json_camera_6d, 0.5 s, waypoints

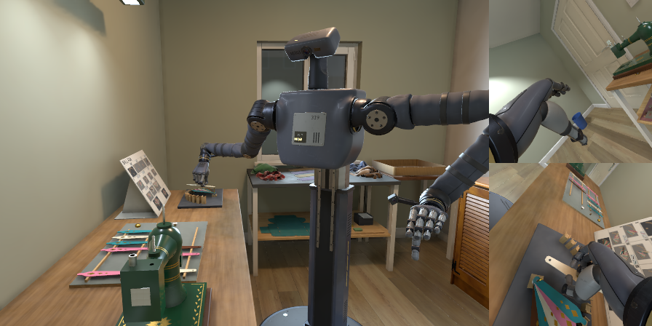R -218 130 1681, 1 99 16, -21 15 -96, 8, tips 17 29 107, 18 60 108, 7 44 71, -10 41 63, -21 40 56. L 397 192 729, -43 78 -46, 42 62 66, 96, tips 15 12 123, 21 -106 124, 4 -106 125, -13 -107 122, -28 -104 102. Base. Camera 459, -1 -99 -16
{"right": {"position": [-0.218, 0.130, 1.681], "rotation": [0.977, 0.021, -0.214, -0.215, 0.154, -0.964], "gripper": 0.008, "thumb": [0.017, 0.029, 0.107], "index": [0.018, 0.060, 0.108], "middle": [0.007, 0.044, 0.071], "ring": [-0.010, 0.041, 0.063], "little": [-0.021, 0.040, 0.056]}, "left": {"position": [0.397, 0.192, 0.729], "rotation": [-0.799, -0.091, 0.595, 0.422, 0.619, 0.662], "gripper": 0.096, "thumb": [0.015, 0.012, 0.123], "index": [0.021, -0.106, 0.124], "middle": [0.004, -0.106, 0.125], "ring": [-0.013, -0.107, 0.122], "little": [-0.028, -0.104, 0.102]}, "base": [0.000, 0.000, 0.000]}

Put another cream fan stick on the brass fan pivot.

{"right": {"position": [-0.218, 0.125, 1.714], "rotation": [0.973, 0.029, -0.228, -0.230, 0.167, -0.959], "gripper": 0.006, "thumb": [0.017, 0.030, 0.106], "index": [0.018, 0.058, 0.107], "middle": [0.007, 0.044, 0.071], "ring": [-0.010, 0.041, 0.063], "little": [-0.021, 0.040, 0.057]}, "left": {"position": [0.397, 0.192, 0.729], "rotation": [-0.799, -0.091, 0.594, 0.422, 0.619, 0.662], "gripper": 0.096, "thumb": [0.015, 0.012, 0.123], "index": [0.021, -0.106, 0.124], "middle": [0.004, -0.106, 0.125], "ring": [-0.013, -0.107, 0.122], "little": [-0.028, -0.104, 0.102]}, "base": [0.000, 0.000, 0.000]}
